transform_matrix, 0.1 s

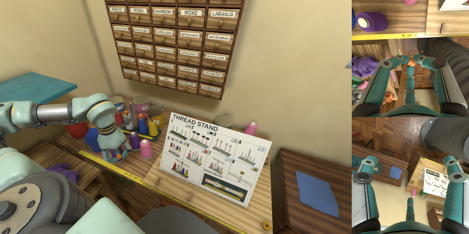R 336 -337 1405, 0 0 -100, 0 100 0, 142, tips 0 -82 147, 71 41 147, -71 41 147. L 251 436 1037, 0 0 -100, 61 -79 0, 13, tips 0 17 146, 9 -5 146, -14 -9 146. Base. Camera 93 49 1537, 63 43 -65, 57 -82 0
right matrix: -1.000 0.000 -0.003 0.336 0.000 1.000 -0.002 -0.337 0.003 -0.002 -1.000 1.405; gripper: 0.142; thumb: 0.000 -0.082 0.147; index: 0.071 0.041 0.147; middle: -0.071 0.041 0.147
left matrix: 0.792 0.610 -0.001 0.251 0.610 -0.792 0.005 0.436 0.002 -0.005 -1.000 1.037; gripper: 0.013; thumb: 0.000 0.017 0.146; index: 0.009 -0.005 0.146; middle: -0.014 -0.009 0.146
base: 0.000 0.000 0.000

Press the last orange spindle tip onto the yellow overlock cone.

right matrix: -1.000 0.000 -0.003 0.336 0.000 1.000 -0.001 -0.337 0.003 -0.001 -1.000 1.405
left matrix: 0.765 0.644 0.000 0.272 0.644 -0.765 0.001 0.374 0.001 0.000 -1.000 1.014; gripper: 0.001; thumb: -0.001 0.009 0.143; index: 0.003 -0.002 0.143; middle: -0.007 -0.002 0.141
